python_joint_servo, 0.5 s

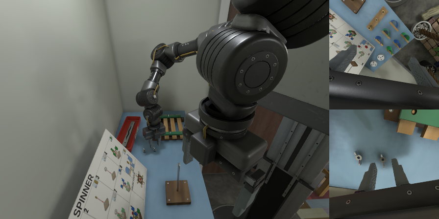R joints 34 70 -78 102 -51 -24 28, 306 -484 47, 0 0 -100, -99 12 0, 32. L joints 134 -9 -131 104 -33 33 -157, 457 -9 423, 0 0 -100, 0 100 0, 110. Torso joints 935. Base. Camera 628 102 687, -47 -71 -53, -83 56 -1
right.servo_j([0.592, 1.228, -1.367, 1.778, -0.885, -0.418, 0.489])
right.gripper.move(0.032)
left.servo_j([2.344, -0.160, -2.292, 1.809, -0.584, 0.569, -2.739])
left.gripper.move(0.110)
torso.move(0.935)
base.move(0.000, 0.000, 0.000)

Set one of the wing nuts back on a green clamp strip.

right.servo_j([0.565, 1.185, -1.372, 1.702, -0.840, -0.413, 0.471])
